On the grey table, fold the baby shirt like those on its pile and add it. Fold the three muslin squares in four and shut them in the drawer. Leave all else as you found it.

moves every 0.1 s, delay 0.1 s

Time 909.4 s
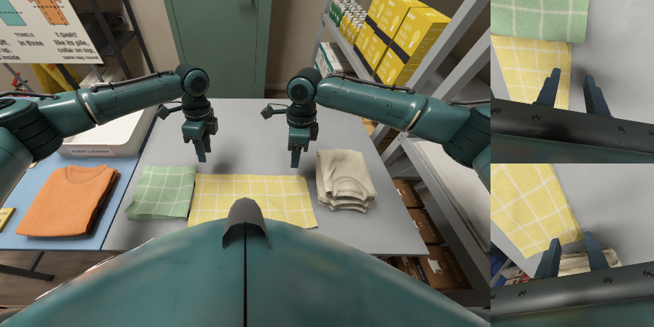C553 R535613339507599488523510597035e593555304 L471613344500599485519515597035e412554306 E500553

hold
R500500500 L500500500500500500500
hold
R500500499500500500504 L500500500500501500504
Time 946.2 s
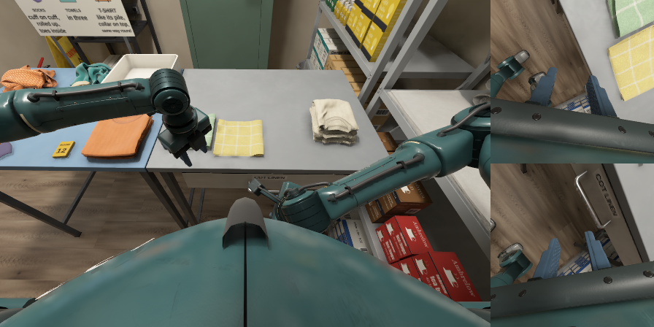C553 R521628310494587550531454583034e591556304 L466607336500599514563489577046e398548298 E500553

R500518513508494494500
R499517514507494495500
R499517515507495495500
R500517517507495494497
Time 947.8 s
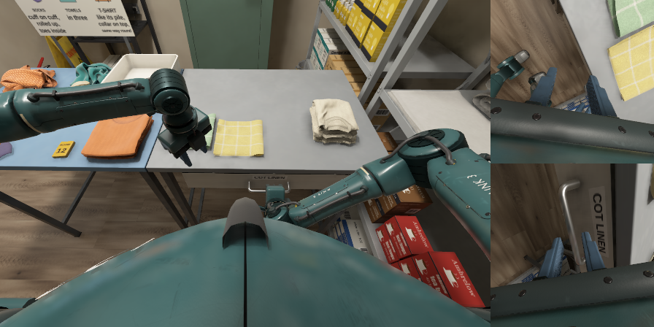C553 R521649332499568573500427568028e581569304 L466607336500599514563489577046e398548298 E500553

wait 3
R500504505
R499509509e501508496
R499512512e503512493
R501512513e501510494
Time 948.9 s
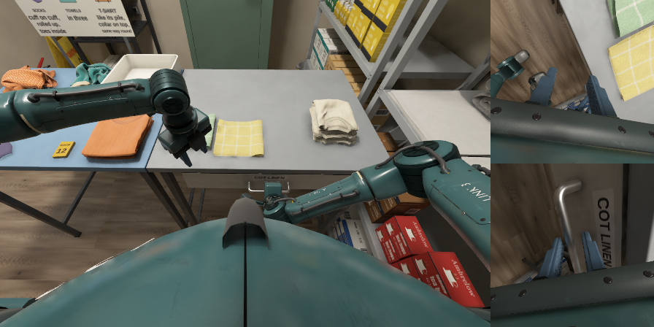C553 R520656339500568573500427568028e581574302 L466607336500599514563489577046e398548298 E500553

hold
R500500500
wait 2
R500500500500500500491
hold
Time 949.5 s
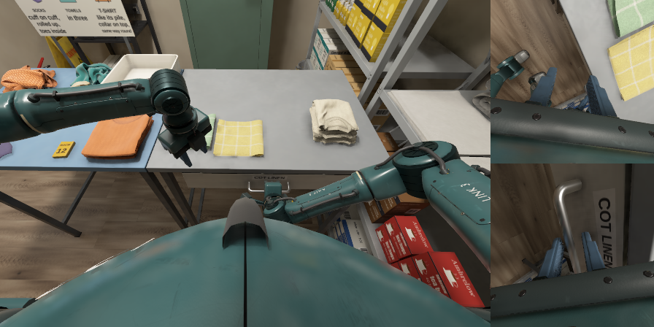C553 R521656339500568573500427568026e581574302 L466607336500599514563489577046e398548298 E500553

hold
hold
R500500500500500500492
hold
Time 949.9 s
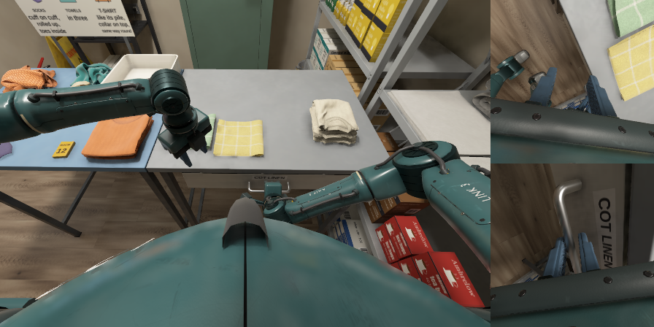C553 R521657339500568573500427568012e581574302 L466607336500599514563489577046e398548298 E500553

hold
hold
R500499501501500500494
hold
hold
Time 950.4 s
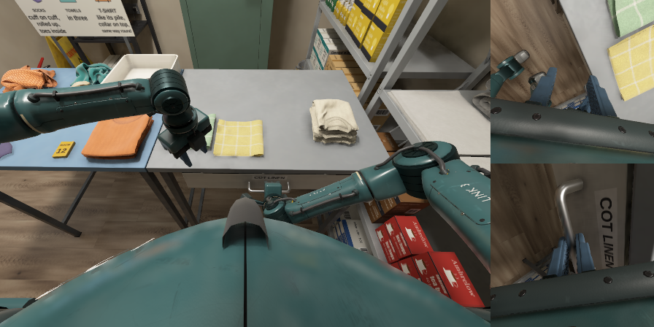C553 R521657339499568573500427568011e581574302 L466607336500599514563489577046e398548298 E500553

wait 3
R500499497499500500500
R500499493498500500500
R500499487496500500500
R500499483495500500500
R499499481495500500500
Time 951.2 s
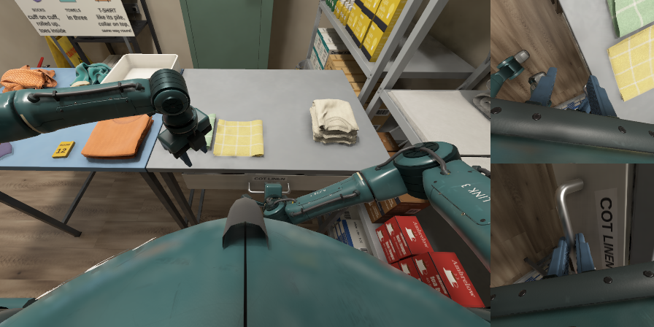C553 R521657336500571571500429571011e582574301 L466607336500599514563489577046e398548298 E500553

R500499481495500500500
R500499480495500500500
R500499480494500500500e501497501
R500500480494500500500
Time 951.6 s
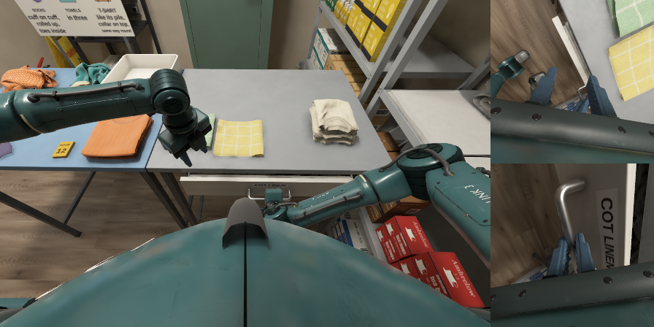C553 R520657328500576565500435576011e583574301 L466607336500599514563489577046e398548298 E500553

R500500480494500499500
R500500478494499499500
R500500477493499500500
R500500476493500500500
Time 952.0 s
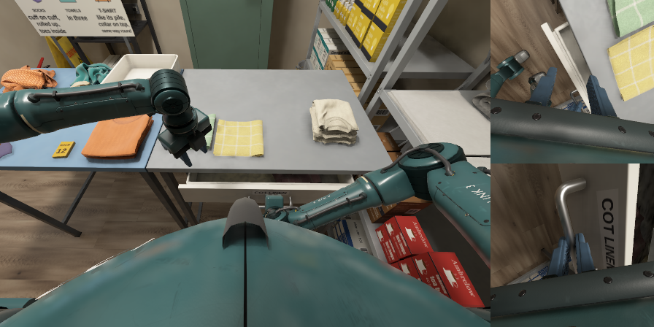C553 R520657320499580560500440580012e584574300 L466607336500599514563489577046e398548298 E500553

R500500477493500500500
R500500477493500499500
R500500478493500499500e500500501
R500500478493499500500e500499501
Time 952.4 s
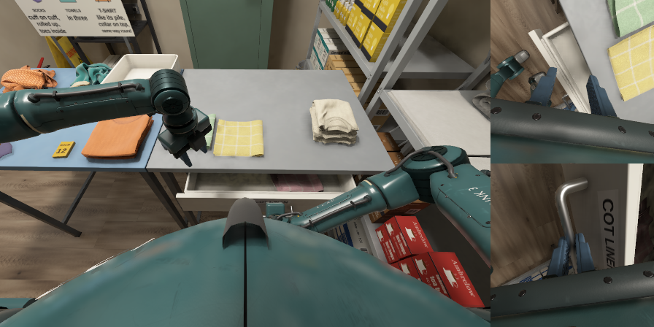C553 R520657313500585553500447585012e584575300 L466607336500599514563489577046e398549298 E500553

R500500478494499500500
R500500477494500500500
R500500477493500499500
R500500477493500499500
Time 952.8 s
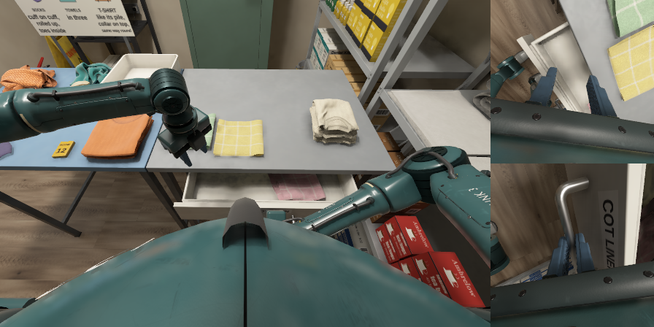C553 R520657304500589546500454589012e584575299 L466607336500599514563489577046e398548298 E500553

R500501477493499499500
R500501477493499500500
R500501477492499500500
R500501477493500499500e498501500
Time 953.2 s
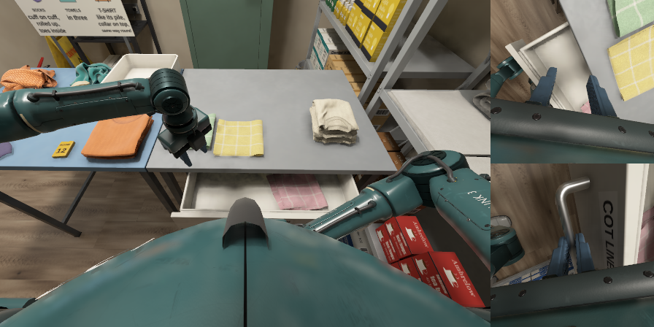C553 R520657296499592538500462592012e585577298 L466607336500599514563489577046e398548298 E500553

R500501478493500499500
R500501478493499499500
R500501479493499500500
R500501479493499500500
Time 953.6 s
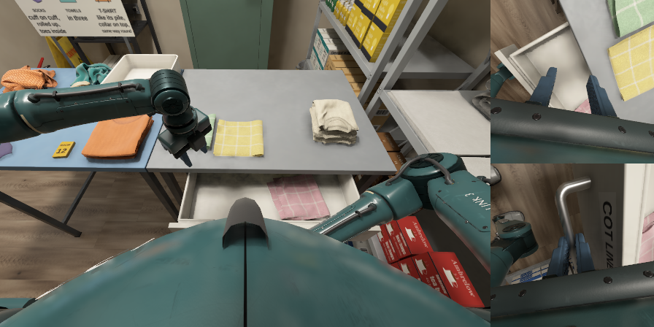C553 R520657289500595532500468595012e585578298 L466607336500599514563489577046e398549298 E500553

R500501479494499500500
R501501481494499499500
R501501482494499499500
R501501484495500499500
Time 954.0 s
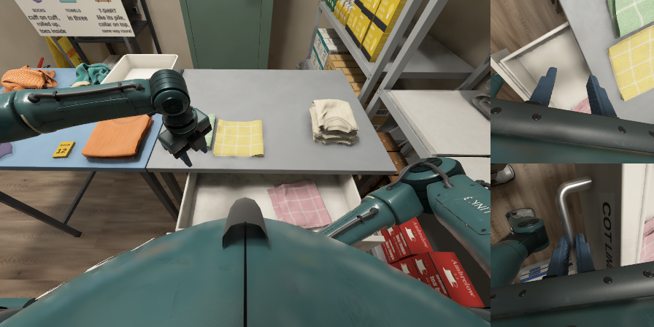C553 R520657282499597526500474597011e585579297 L466607336500599514563489577046e398549298 E500553

R501501486495500499500
hold
hold
hold
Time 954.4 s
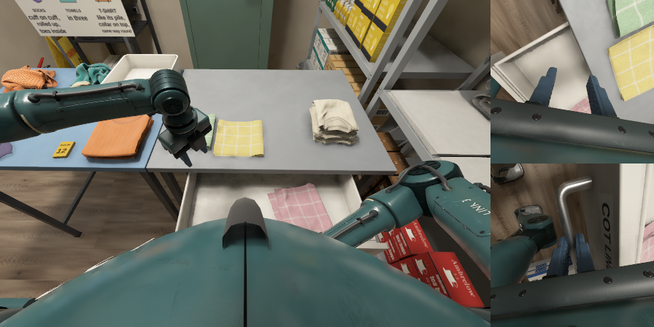C553 R520657278500598522500478598011e585580296 L466607336500599514563489577046e398549298 E500553

R501501497499499500515
R500501498499499500513
R500501499
R500500501499500500505
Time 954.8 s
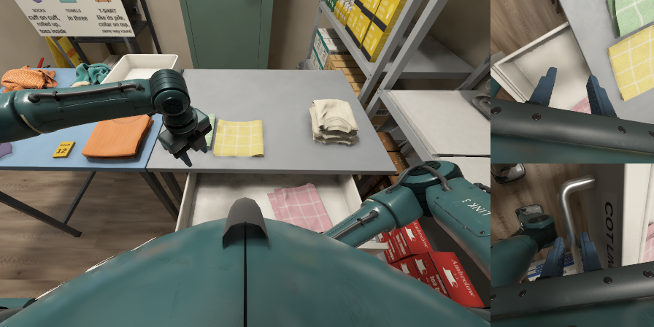C553 R520657278500598521499479598026e585580296 L466607336500599514563489577046e398549298 E500553

R500499501
R500497501
R500492499499500500500
R500487498498500500500e500492506
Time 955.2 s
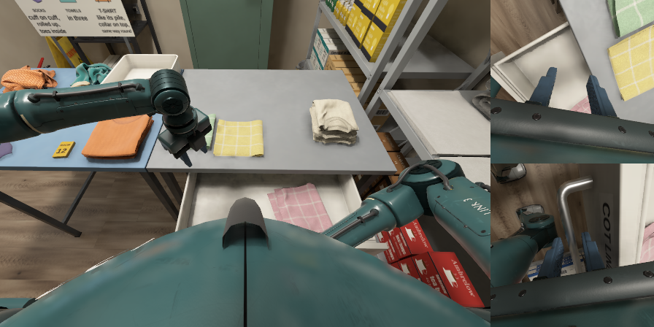C553 R520656278500598520500480598028e585579297 L466607336500599514563489577046e398549298 E500553

R500482497497500500500
R501479497496500499504
R501476497496500499500
R500476498496500500500
